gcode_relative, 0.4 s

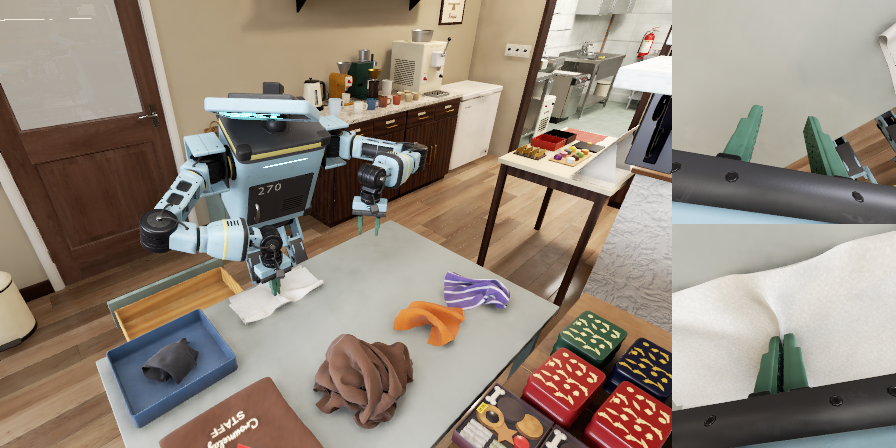R 395 -170 814, 0 1 -100, 13 -99 -1, 3. L 444 168 969, -1 0 -100, -65 -76 0, 44. Base. Camera 1312 -495 1649, -73 45 -51, 52 85 0

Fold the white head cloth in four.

T1 G91 G1 X0.1 Y0.0 Z25.0 A0.0 B0.0 C0.0 S5.5
